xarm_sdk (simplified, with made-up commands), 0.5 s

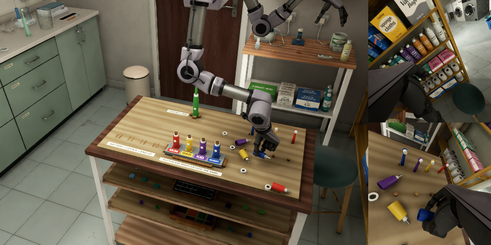R 338 -344 81, -14 -24 -96, 60 75 -27, 11, tips 14 28 124, 22 63 125, 5 45 63, -12 42 56, -28 39 51. L 520 278 461, 0 0 -100, -100 0 0, 96, tips 15 12 123, 26 -105 124, 5 -106 125, -16 -106 122, -40 -102 103. Base. Camera 389 -1403 953, -28 77 -58, 94 35 0
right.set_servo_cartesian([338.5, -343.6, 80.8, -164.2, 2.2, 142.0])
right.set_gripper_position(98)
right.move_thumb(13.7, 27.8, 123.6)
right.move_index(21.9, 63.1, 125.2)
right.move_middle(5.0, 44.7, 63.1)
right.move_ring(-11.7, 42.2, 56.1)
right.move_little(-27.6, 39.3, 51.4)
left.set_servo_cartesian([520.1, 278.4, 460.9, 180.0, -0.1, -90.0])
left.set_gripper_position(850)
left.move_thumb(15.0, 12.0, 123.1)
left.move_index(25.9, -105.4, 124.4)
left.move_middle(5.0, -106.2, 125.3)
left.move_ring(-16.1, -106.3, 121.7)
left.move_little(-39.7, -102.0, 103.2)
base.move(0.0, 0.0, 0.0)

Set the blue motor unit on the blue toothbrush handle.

right.set_servo_cartesian([300.6, -349.9, 100.1, -155.8, 20.4, 132.8])
right.set_gripper_position(0)
right.move_thumb(18.7, 51.9, 115.5)
right.move_index(19.9, 40.0, 115.6)
right.move_middle(5.0, 44.8, 63.0)
right.move_ring(-11.6, 42.2, 56.0)
right.move_little(-27.2, 38.7, 51.5)
left.set_servo_cartesian([520.1, 278.4, 460.9, 180.0, 0.0, -90.0])
base.move(-0.1, 0.1, 0.0)
